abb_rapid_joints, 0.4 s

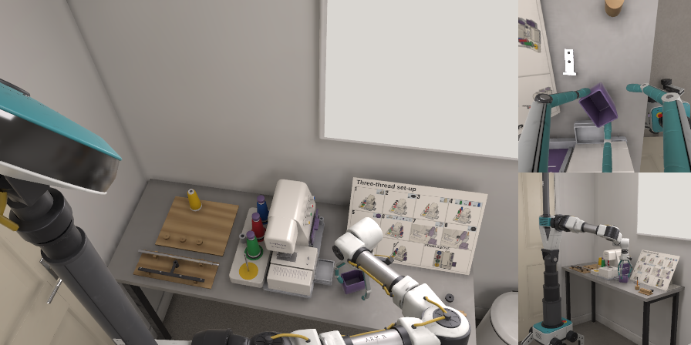R joints 58 78 -80 114 75 -73 -101, 448 -441 826, -1 1 -100, -75 66 1, 83, tips 0 -39 200, 48 28 200, -39 30 201. Torso joints 400. Base. Camera -278 -298 2281, 63 11 -77, 7 -99 -9
MoveAbsJ [58.5,77.7,-80.3,114.3,74.7,-72.9,-100.5], vmax, fine, tool0;
g_MoveTo 82.5;
Set_thumb [0.0,-38.6,200.5];
Set_index [47.8,27.8,200.0];
Set_middle [-38.5,30.3,200.7];
Set_torso [400.5];
Set_base [0.0,0.0,0.0];

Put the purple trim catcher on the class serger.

MoveAbsJ [65.7,77.5,-79.0,113.3,80.1,-75.5,-127.6], vmax, fine, tool0;
g_MoveTo 67.5;
Set_thumb [0.0,-22.7,197.6];
Set_index [48.1,27.9,200.0];
Set_middle [-23.3,9.4,197.7];
Set_base [0.0,0.1,0.0];
